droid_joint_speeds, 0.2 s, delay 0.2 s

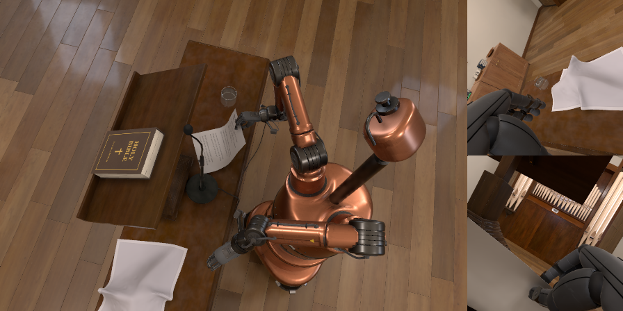R joints 102 39 -7 132 99 84 -165, 119 -489 887, 63 -2 -77, 61 -61 51, 0, tips 13 35 104, 14 47 105, 6 36 59, -8 34 52. L joints -42 27 -10 101 -51 41 64, 491 -31 1135, 0 0 -100, -100 0 0, 81, tips 13 10 103, 18 -89 104, 3 -89 105, -11 -90 102. Torso joints 139. Camera 637 95 2467, -25 -28 -93, -85 53 7

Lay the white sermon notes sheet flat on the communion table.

[-0.07, 0.48, -0.14, -0.24, 0.04, 0.24, -0.26, 1.00, -0.001, -0.026, 0.004, -0.001, 0.014, 0.004, 0.000, -0.002, 0.009, 0.000, -0.003, 0.011, 0.01, 0.00, 0.00, -0.01, 0.01, 0.00, -0.01, 0.00, 0.000, 0.000, 0.000, 0.000, 0.000, 0.000, 0.000, 0.000, 0.000, 0.000, 0.000, 0.000, -0.002]
